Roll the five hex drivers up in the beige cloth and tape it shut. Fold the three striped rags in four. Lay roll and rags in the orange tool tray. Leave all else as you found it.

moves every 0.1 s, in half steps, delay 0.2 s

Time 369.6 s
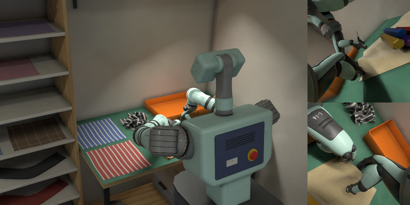C526 R555747673524591467447541574060t513503605i518576606m503576606e618708629 L542752668527591532441542431000t511459602i517466603m505458605e495701572

R510496483
R511498481
R512496484
R510494485
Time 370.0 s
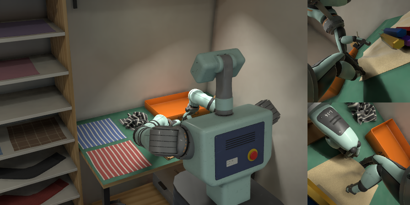C526 R558747670524591467447540574060t513503605i518576606m503576606e621710627 L542752668527591532441542431000t511459602i517466603m505458605e495701572

R508492486
R505490489
R505488493
R505486493
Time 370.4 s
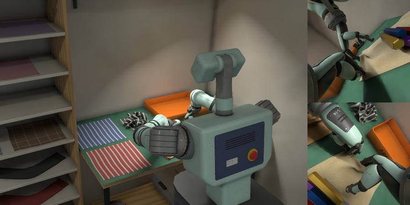C526 R560746667524591467447541574060t513503605i518576606m503576606e624710627 L542752668527591532441542431000t511459602i517466603m505458605e495701572

R503486492
R505486493
R505488493
R502492494
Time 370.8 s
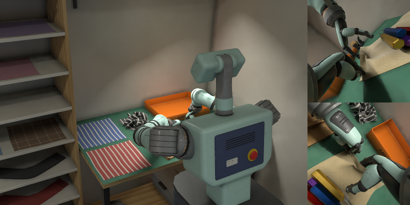C526 R561744666524591467447541574060t513503605i518576606m503576606e625709627 L542752668527591532441542431000t511459602i517466603m505458605e495701572

hold
R500496497
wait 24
R498496499t500504500i500497500m500495500
R497498500502500501500
R496498502t500504500i500497500m500495500
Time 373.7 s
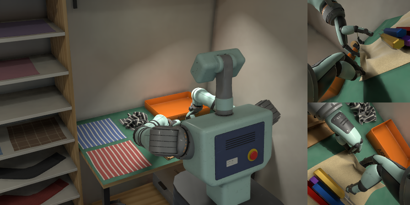C526 R561743666524591467447541574058t513504605i518575606m504575606e626709627 L542752668527591532441542431000t511459602i517466603m505458605e495701572

R496498502502500501500t500504500i500496500m500495500
R496498502t500504500m500495500
R497498500502500501500t500504500i500496500m500494500
R497498500t500504500i500496500m500494500
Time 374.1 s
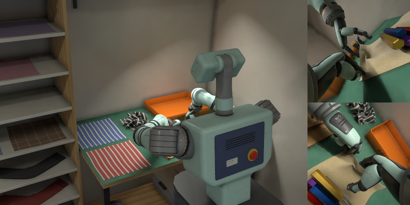C526 R560744667523592468446540574048t513509605i518571606m504568606e625709627 L542752668527591532441542431000t511459602i517466602m505458605e495701572

R496498502502500501500t500504500i500496500m500494500
R496498502t500504500i500495500m500494500
R499500502502500501500t500504500i500495500m500494500
R499500502t500504500i500494500m500494500
